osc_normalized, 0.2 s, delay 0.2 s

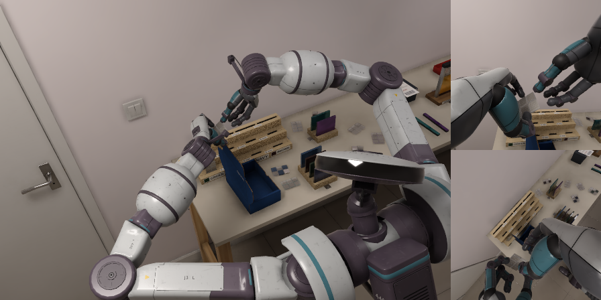R 708 130 427, 15 69 -71, 34 -71 -62, 31, tips 22 32 153, 30 84 154, 6 84 154. L 720 179 377, 37 -60 -71, -93 -17 -34, 25, tips 24 -26 134, 25 -88 135, 9 -55 82. Base. Camera -408 534 1361, 70 -23 -67, -41 -91 -11

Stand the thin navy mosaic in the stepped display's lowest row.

[0.011, 0.059, -0.051, 0.031, 0.001, 0.008, 0.70, 0.002, 0.007, 0.000, 0.000, -0.020, 0.000, 0.000, -0.026, 0.000, -0.001, -0.003, 0.000, 0.000, 0.000, 0.000, 0.83, 0.000, 0.000, 0.000, 0.000, 0.000, 0.000, 0.000, 0.000, 0.000, 0.000, 0.000, 0.000]
